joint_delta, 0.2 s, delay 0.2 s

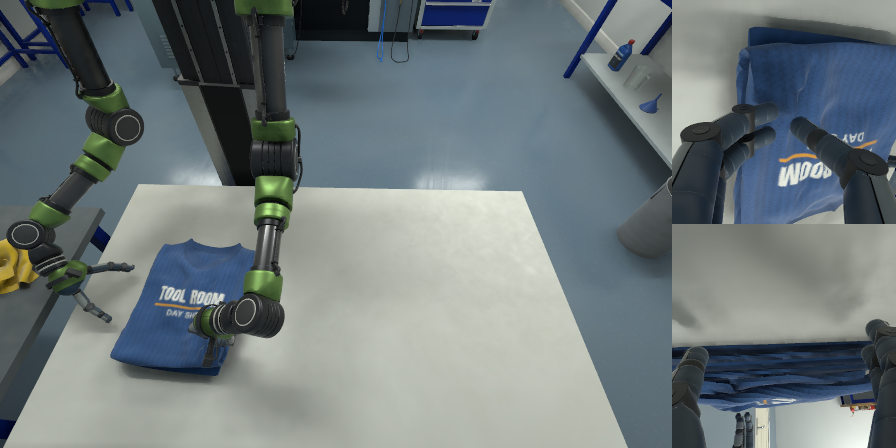R joints 23 -1 77 55 -62 145, 466 -216 841, -7 62 -78, -100 -10 1, 126, tips 0 -75 146, 12 74 147, -12 74 147. L joints 4 19 63 61 -90 81, 570 111 900, 0 -37 -93, 0 -93 37, 10, tips 0 14 146, 12 -13 147, -12 -14 147. Torso joints 768. Base. Camera 766 426 1677, -58 -6 -81, -11 99 0

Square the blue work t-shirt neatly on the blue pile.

Rt500500500i500500500m500500500 L523542357550515399501t500500500i500500500m500501499 B500500500
